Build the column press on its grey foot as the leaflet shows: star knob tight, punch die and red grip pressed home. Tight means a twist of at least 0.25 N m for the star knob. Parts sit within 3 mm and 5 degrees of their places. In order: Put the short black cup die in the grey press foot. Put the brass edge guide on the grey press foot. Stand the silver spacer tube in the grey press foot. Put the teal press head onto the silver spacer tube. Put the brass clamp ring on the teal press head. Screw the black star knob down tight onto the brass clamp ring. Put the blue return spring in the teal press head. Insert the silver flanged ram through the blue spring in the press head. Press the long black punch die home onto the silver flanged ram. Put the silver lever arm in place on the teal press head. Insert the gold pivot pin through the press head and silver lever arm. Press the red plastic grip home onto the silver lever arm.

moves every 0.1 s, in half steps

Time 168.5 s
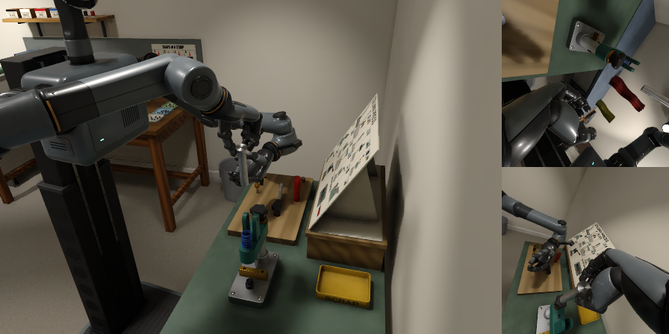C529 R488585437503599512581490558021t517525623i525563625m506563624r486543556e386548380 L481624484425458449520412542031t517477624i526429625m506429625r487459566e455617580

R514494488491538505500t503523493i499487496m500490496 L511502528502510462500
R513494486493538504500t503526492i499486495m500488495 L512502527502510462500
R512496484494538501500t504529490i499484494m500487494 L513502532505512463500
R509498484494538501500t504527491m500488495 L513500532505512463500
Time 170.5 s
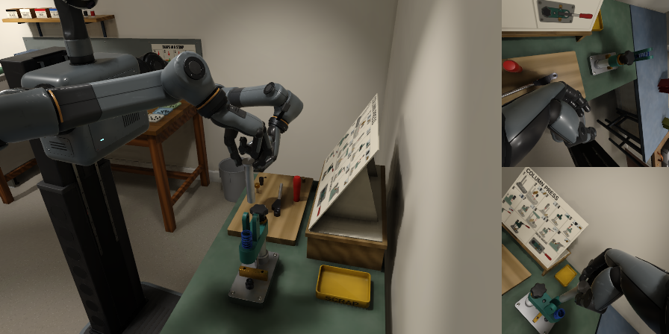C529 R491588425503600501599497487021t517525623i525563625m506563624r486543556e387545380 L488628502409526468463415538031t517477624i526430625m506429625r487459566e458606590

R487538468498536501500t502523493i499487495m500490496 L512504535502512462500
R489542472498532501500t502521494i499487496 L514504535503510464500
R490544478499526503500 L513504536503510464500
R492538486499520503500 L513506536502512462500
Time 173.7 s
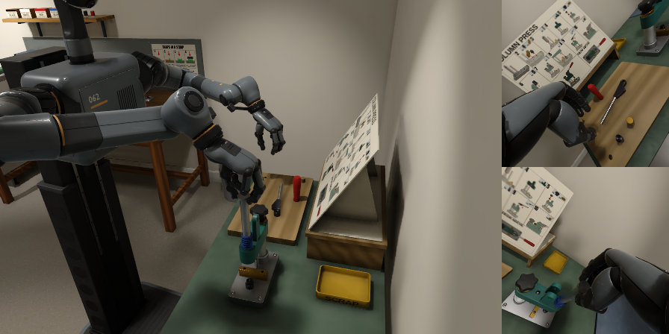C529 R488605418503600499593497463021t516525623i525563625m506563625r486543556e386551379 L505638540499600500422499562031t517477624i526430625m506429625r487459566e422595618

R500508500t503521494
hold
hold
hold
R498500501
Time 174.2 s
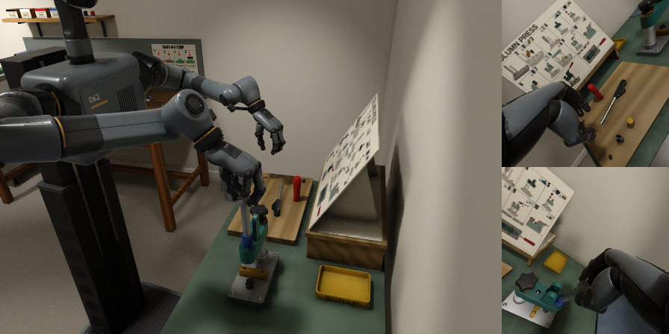C529 R488606418503600500593497463021t517525623i525563625m506563625r486543556e386551379 L505638540499600500422499562031t517477624i526430625m506429625r487459566e422595618

R500504500498500501500
R500510500
R500514500
R498520501
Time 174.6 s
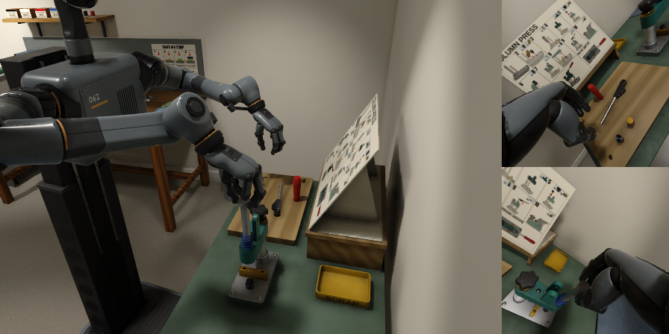C529 R488608418503600499593497463021t517525623i525563625m506563625r486543556e386552379 L505638540499600500422499562031t517477624i526430625m506429625r487459566e422595618

R498524501
R498524501
R500522500e503502501
R500516500
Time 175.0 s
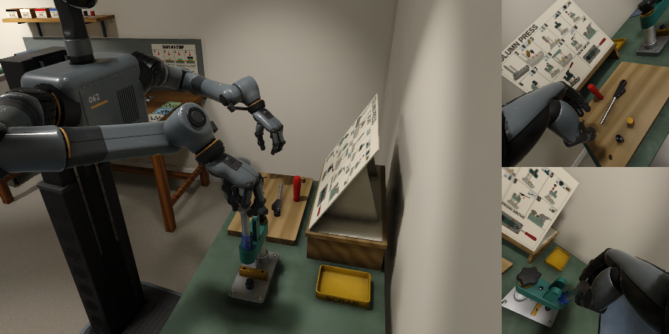C529 R488614418503600499593497463021t517525623i525563625m506563625r486543556e387554379 L505638540499600500422499562031t517477624i526430625m506429625r487459566e422595618

R500510500
R498506501
R498504501
hold
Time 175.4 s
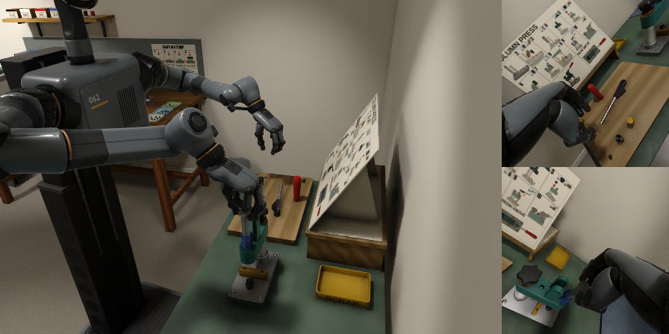C529 R488616418503600499593497463021t517525623i525563625m506563625r486543556e387555379 L505638540499600500422499562031t517477624i526430625m506429625r487459566e422595618

hold
hold
R500504500
R500514500
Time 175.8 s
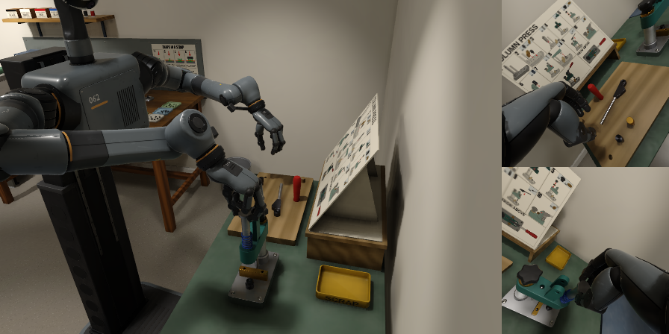C529 R488617418503600499593497463021t517525623i525563625m506563625r486543556e387555379 L505638540499600500422499562031t517477624i526430625m506429625r487459566e422595618

R500530500498498501500
R500540500
R500544500
R499538498
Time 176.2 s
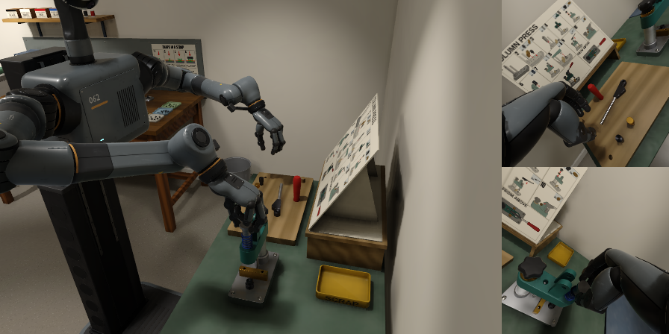C529 R488626418502600498593497464021t517525623i525563625m506563625r486543556e389559379 L505638540499600500422499562031t517477624i526430625m506429625r487459566e422595618

R499526498
R500516500
hold
hold
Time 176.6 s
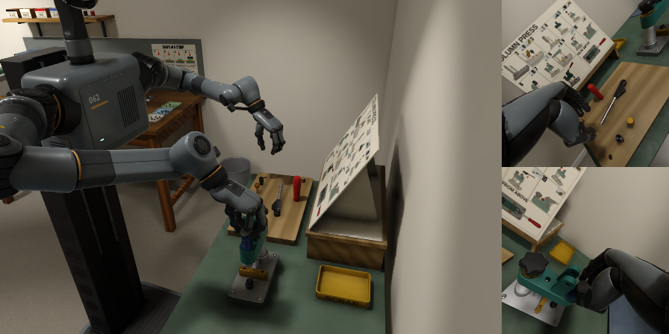C529 R488629418502600498593497464021t517525623i525563625m506563625r486543556e390561379 L505638540499600500422499562031t517477624i526430625m506429625r487459566e422595618

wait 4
R499496498
hold
hold
R499500498t501516496i499490497m500493497
Rt500505499i500497499m500498499
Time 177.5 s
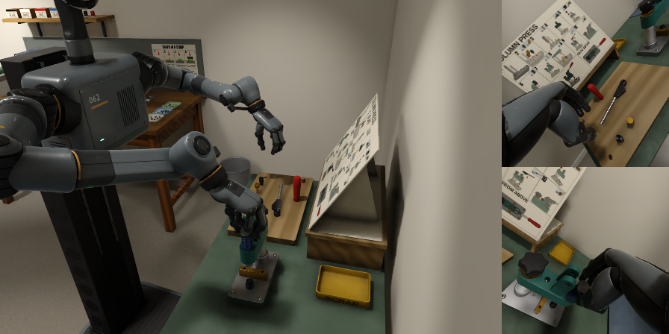C529 R489629418502600498593497464022t517525624i525563625m506563625r486543556e389561379 L505638540499600500422499562031t517477624i526430625m506429625r487459566e422595618

Rt500499500i500501500m500501500
R500500500t500499500i500501500m500501500
Rt500499500i500502500m500502500
Rt500498500i500502500m500502500
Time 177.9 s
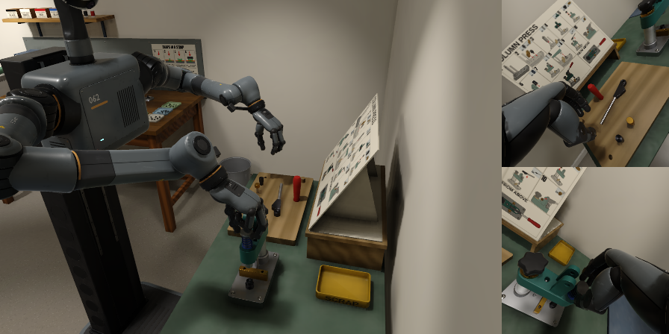C529 R489629418502600498593497464027t517522624i525566625m506565625r486543556e390561379 L505638540499600500422499562031t517477624i526430625m506429625r487459566e422595618

Rt500495500i501507500m500507500r500499502
Rt500491500i501511500m500511500r500499505
Rt500495500r500499505
Rt500499500i500504500r500499505
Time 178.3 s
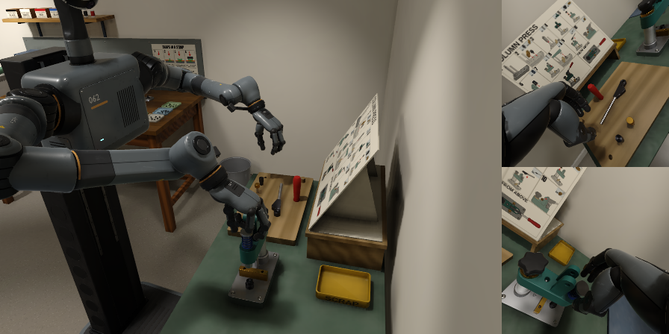C529 R489629418502600498593497464044t517515624i526576625m506575625r487542561e389561379 L505638540499600500422499562031t517477624i526430625m506429625r487459566e422595618

Rt500502500r500499505
Ri500500499r500499504
Rr500499503
hold
R500502500
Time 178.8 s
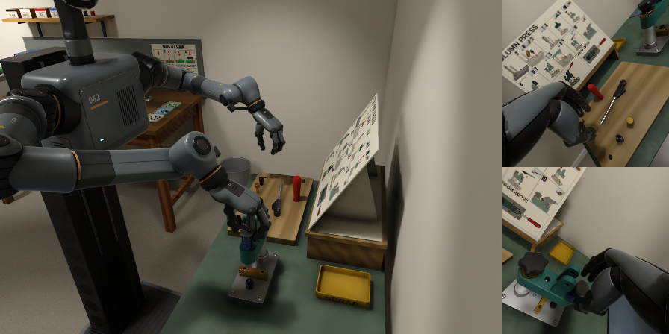C529 R488629418502600498593497464042t517517624i526576624m506576625r487540566e389561379 L505638540499600500422499562031t517477624i526430625m506429625r487459566e422595618

R500504500
hold
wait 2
Lt500501500i500498500m500501499
Lt500508502i501490502m500509495
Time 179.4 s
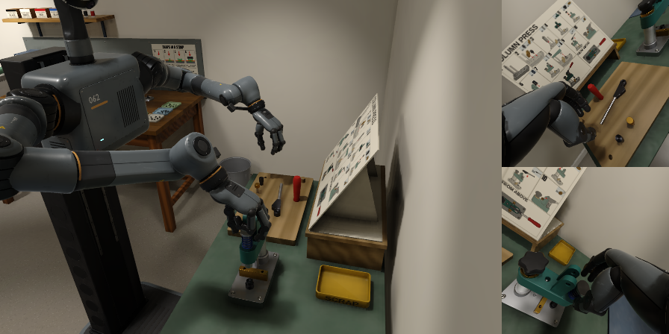C529 R489629418502600498593497464042t517517624i526576624m506576625r487540566e390562379 L505638540499600500422499562031t517477624i526429625m506429625r487459566e422595618

Lt500521502i502477502m500522479
Lt500528500i502474500m500525460
Lt500527496i502477496m500517461
hold
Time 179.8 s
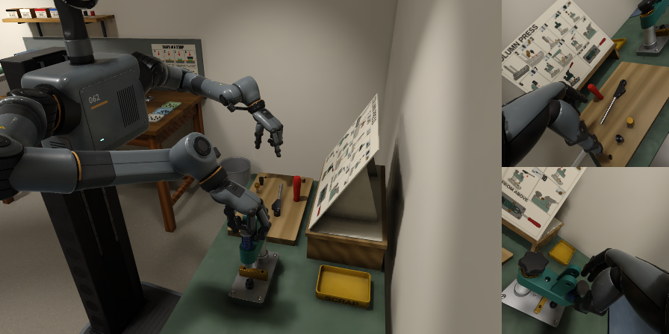C529 R489629418502600498593497464042t517517624i526576624m506576625r487540566e390562379 L505638540499600500422499562060t516505624i528401626m506456587r487459566e422595618

Lm500502491
Lm500500495
Lm500499496
R500498500 L500502500t500492502i500501500
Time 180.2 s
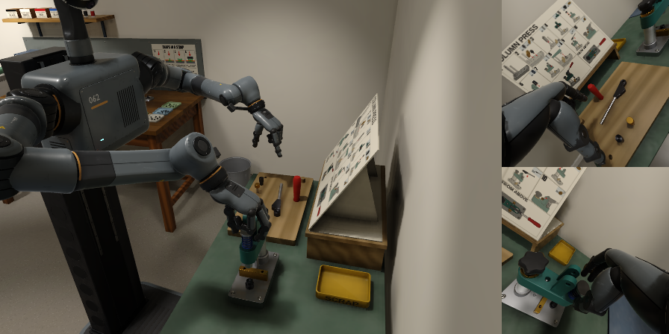C529 R489629418502600498593497464042t517517624i526576624m506576625r487540566e390562379 L505638540499600500422499562067t516512622i529399625m506457577r487459566e422595618

R500494500 L501512502500506500500t500486502i499506500
R500486500 L500526504500512500500t500483502i499509500
R500476500 L492546506500522500500t500487500i499507499
R498466501 L480564509498530501500t500490500i499507499
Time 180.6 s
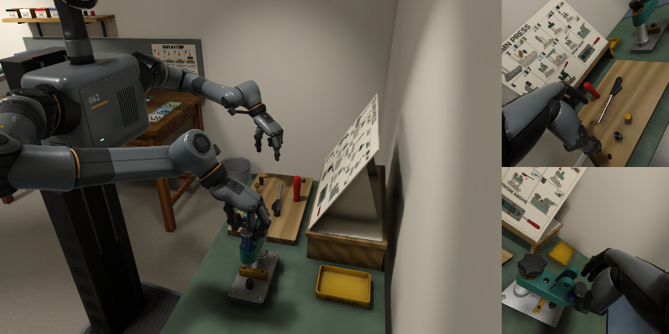C529 R489626418502600498593497464042t517517624i526576624m506576625r487540566e389560379 L505644541499600500428499569046t516496624i528409626m506456575r487459566e422595618

R498462501e496474502 L472572506499530498500t500489499i499509499
R500464500 L469572501499524498500t500488500i499510500
R500472500 L479554500499514498500t500489500i499512500
R500482500 L491534500499506498500t500491500i499512500
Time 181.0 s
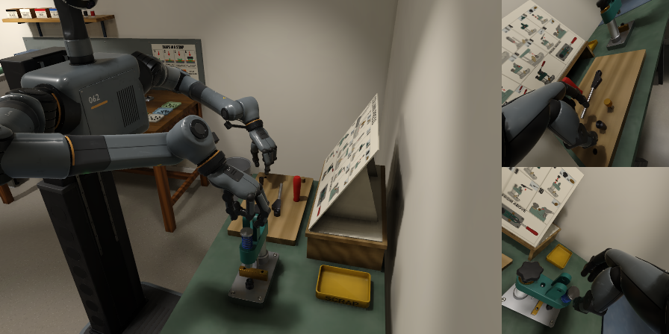C529 R488619418503600498593497464042t517517624i526576624m506576625r487540566e388556379 L499658542500600500441500581028t517483624i526421625m506456575r487459566e418596618

R500492500 L497516499t501501500i500503500
Lt501490498i499512497m500500498r500500498
R500498500 Lt500501500i500503500m500500501r500500501
Lt500497499i500505499m500500501r500500501
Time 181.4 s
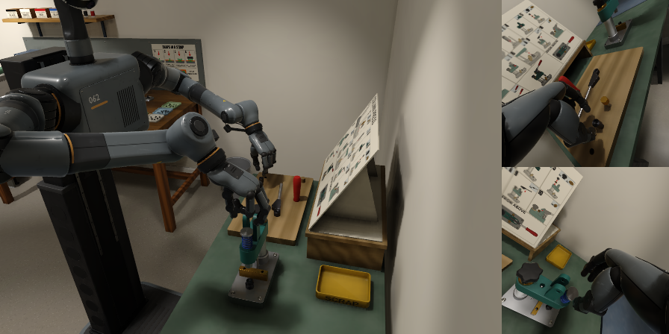C529 R488618418502600498593497464042t517517624i526576624m506576625r487540566e388556379 L499660542501600499442501581016t517477623i526431624m506456574r487459565e418597618

R500500500 Lt501488497i499513497m500500498r500500499
L500500500t500498500i500502500m500500499r500501500
Lt500492499i499507499m500500498r500500498
Rt500497500i501504501m500496498 Lt501488497i499509497m500500497r500500497
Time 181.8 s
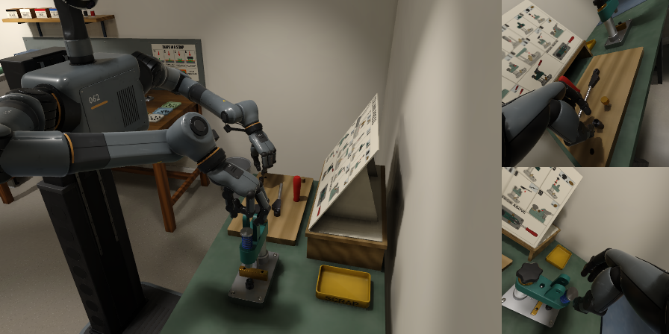C529 R488618418502600498593497464042t517517624i526576624m506576625r487540566e388556379 L499660542501600499442501581008t517471622i525437623m506456573r487460566e418597618

Rt499488501i501514502m500483488 Lt501484496i499513495
Rt500478500i502519501m500470469 Lt501489497m500500497r500500497
Rt500477499i502523498m500474459 Li500503499m500500497r500500497
Rt501481497m500486468 Lt501497499m500500497
